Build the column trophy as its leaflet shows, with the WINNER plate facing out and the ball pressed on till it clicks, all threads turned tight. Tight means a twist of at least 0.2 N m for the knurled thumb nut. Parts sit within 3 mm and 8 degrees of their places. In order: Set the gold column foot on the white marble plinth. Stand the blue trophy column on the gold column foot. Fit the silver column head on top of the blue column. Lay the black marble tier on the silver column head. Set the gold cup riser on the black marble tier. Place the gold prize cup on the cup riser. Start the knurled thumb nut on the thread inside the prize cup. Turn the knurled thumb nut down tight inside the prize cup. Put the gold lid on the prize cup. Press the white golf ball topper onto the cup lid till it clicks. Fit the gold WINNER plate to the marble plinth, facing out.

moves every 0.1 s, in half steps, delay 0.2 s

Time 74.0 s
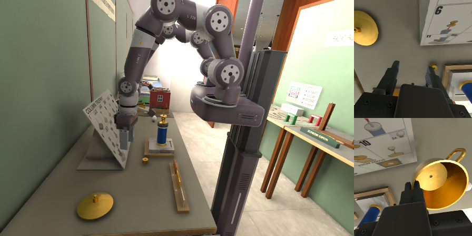C520 R448581499500600500499500600005e488467501 L460589400500600500508500600057e488467403

R549456424500542500500
R549454422500540500500
R551454420498540500500
R554452418498540498500
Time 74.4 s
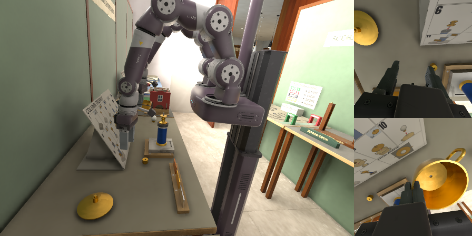C520 R456573485499600501524500597005e497458493 L460589400500600500508500600057e488467403

R554452418498540498500
R554452418498540500500
R551454422498536500500
R545460431498530500500
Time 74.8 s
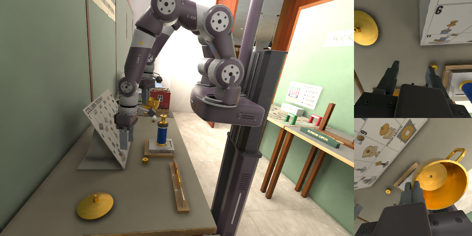C520 R469563467499600500554500584005e507451485 L460589400500600500508500600057e488467403

R534470449498522498500
R522480468498516498500
R511488484
hold
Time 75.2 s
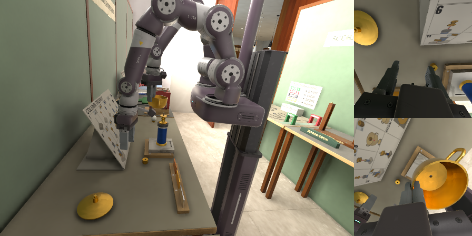C520 R475558457500600500566500575005e514448482 L460589399500600500508500600057e488467403

hold
hold
R504498501
hold
hold
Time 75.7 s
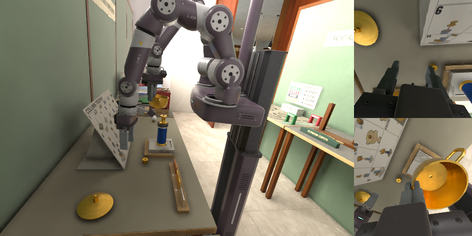C520 R475557457500600500566500575005e514447482 L460589400500600500508500600057e488467403

hold
hold
R502498502
hold
hold
R504498503
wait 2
R516502489504500499500
R531506473507500497500
R541508465507500495500
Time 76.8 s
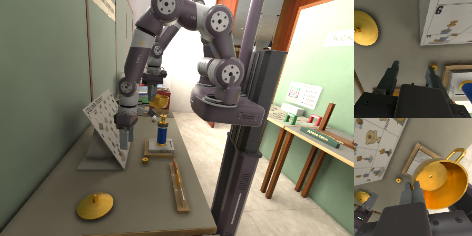C520 R476558456500600500566499575005e514448481 L460589400500600500508500600057e488467403

R541508465505500495500
R531510475505500495500
R519512487
R507512497
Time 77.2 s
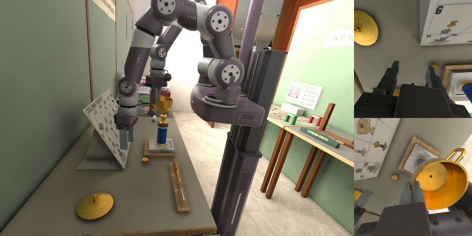C520 R483560450503600505566494575005e516449476 L460589399500600500508500600057e488467403

R502512500
R502508502
hold
hold
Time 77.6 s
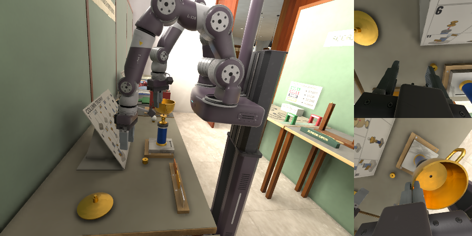C520 R484563449504600506566493575005e514450474 L460589400500600500508500600057e488467403

hold
R502504500
R502512500
R502516502
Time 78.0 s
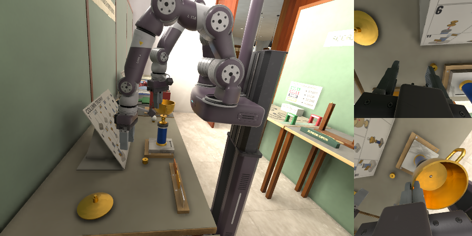C520 R484564449504600506566493575005e514451474 L460589399500600500508500600057e488467403

R502512502
hold
R504500501
hold
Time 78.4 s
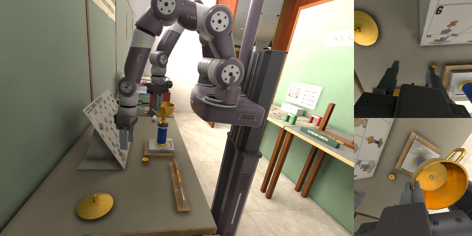C520 R484566449504600506566493575005e513452473 L460589399500600500508500600057e488467403

hold
R502500502
hold
hold
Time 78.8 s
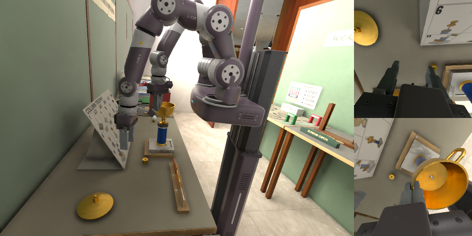C520 R484566449504600506566493575005e513452473 L460589399500600500508500600057e488467403

R502500500500500500519
hold
R502500502
hold
hold
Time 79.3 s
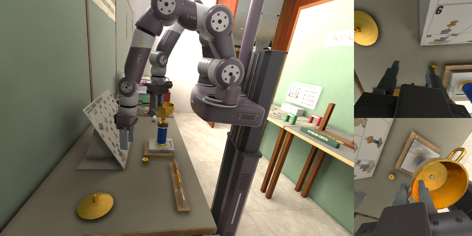C520 R484566449504600506566493575024e513452473 L460589399500600500508500600057e488467403

hold
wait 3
R504476501
R504452503
R499440506500500502500
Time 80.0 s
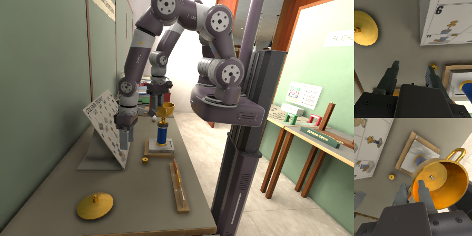C520 R484566449505600506566493575024e513452474 L460589399500600500508500600057e488467403

R492444511497500504500
R473456524497500506500
R454468538494500509500
R435474555494498513500
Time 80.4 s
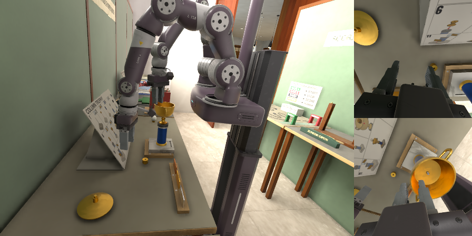C520 R482554450502600504566495575024e518446479 L461589399500600500508500600057e488467403

R420474569494496519500
R412472577496494522500
R412472579498492524500
R412480581499488526500
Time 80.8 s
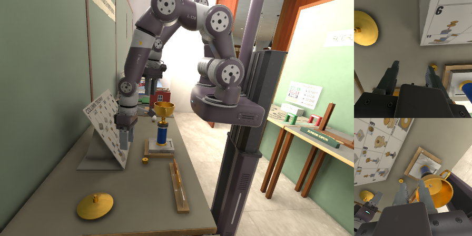C520 R465548464491600499564507577024e517444487 L460589400500600500508500600057e488467403

R415490584503484529500
R427508586507480530500
R439526586509478530500
R458544582511476530500
